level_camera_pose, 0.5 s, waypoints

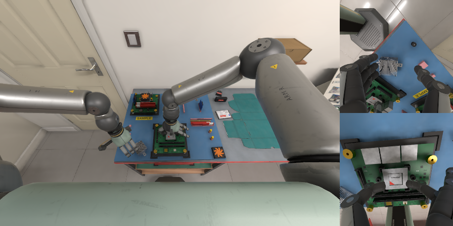R 7 632 299, 1 100 0, 100 -1 2, 41, tips 0 -31 128, 23 102 129, 0 27 131, -23 100 131. L -223 589 215, 2 100 -3, -66 4 75, 82, tips 0 51 145, 23 -49 147, 0 -49 147, -23 -49 147. Base. Head 0 54. Camera 689, 0 81 58, 100 0 0
R502658325501600500600499502041t500500500i500500500m500500500r500500500 L444647304502600497434504575082t500500500i500500500m500500500r500500500 B500500500 E500500

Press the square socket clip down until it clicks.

R502660324501600500600499502036t500503500i500501500m500499500r500503497
